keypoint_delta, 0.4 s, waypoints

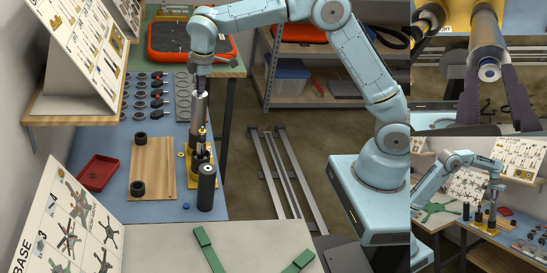R 22 581 1030, 0 100 0, -30 0 95, 23. Camera 848, 3 59 80, 100 -6 0

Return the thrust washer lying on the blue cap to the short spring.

R499483494499499506502499494
